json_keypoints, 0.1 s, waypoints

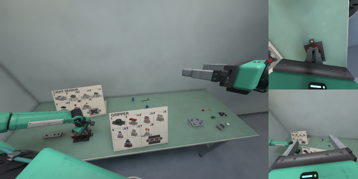R 436 -102 1507, 64 70 -32, 71 -69 -11, 110. L 358 468 935, -1 1 -100, -100 6 1, 9. Base. Head 15 40. Camera 136 24 1638, 74 20 -64, 26 -96 0
{"right": {"points": [360.0, -186.8, 1544.7, 389.9, -57.3, 1513.7, 482.6, -147.3, 1499.7]}, "left": {"points": [358.5, 467.3, 1054.9, 343.5, 469.1, 935.0, 372.3, 467.5, 934.8]}, "base": [0.0, 0.0, 0.000], "head": [0.267, 0.690]}

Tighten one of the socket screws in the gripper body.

{"right": {"points": [359.6, -187.4, 1544.6, 389.6, -57.9, 1513.7, 482.3, -147.9, 1499.7]}, "left": {"points": [358.9, 466.8, 1054.9, 348.0, 467.7, 934.9, 368.4, 468.8, 934.8]}}
